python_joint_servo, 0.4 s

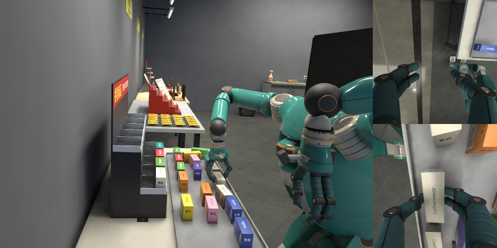R joints 91 81 -88 133 82 -70 71, 336 -241 774, -10 0 -99, 99 4 -10, 33, tips 0 -25 146, 12 25 147, -12 25 147. L joints 72 136 -51 128 -58 76 -72, 302 437 992, 0 0 -100, 1 -100 0, 62, tips 0 40 145, 12 -39 146, -12 -39 146. Torso joints 409. Base. Camera 638 997 1293, -11 -97 -21, -99 10 6
right.servo_j([1.591, 1.420, -1.530, 2.326, 1.428, -1.228, 1.242])
right.gripper.move(0.033)
right.move_thumb(0.000, -0.025, 0.146)
right.move_index(0.012, 0.025, 0.147)
right.move_middle(-0.012, 0.025, 0.147)
left.servo_j([1.261, 2.379, -0.886, 2.230, -1.020, 1.326, -1.255])
left.gripper.move(0.062)
left.move_thumb(0.000, 0.040, 0.145)
left.move_index(0.012, -0.039, 0.146)
left.move_middle(-0.012, -0.039, 0.146)
torso.move(0.409)
base.move(0.000, 0.000, 0.000)

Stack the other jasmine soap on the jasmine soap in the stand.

right.servo_j([1.688, 1.450, -1.463, 2.353, 1.564, -1.323, 1.098])
right.gripper.move(0.017)
right.move_thumb(0.000, -0.015, 0.143)
right.move_index(0.012, 0.018, 0.145)
right.move_middle(-0.012, 0.017, 0.145)
left.servo_j([1.260, 2.378, -0.887, 2.229, -1.021, 1.326, -1.256])
left.move_thumb(0.000, 0.040, 0.146)
left.move_index(0.012, -0.038, 0.146)
left.move_middle(-0.012, -0.038, 0.146)
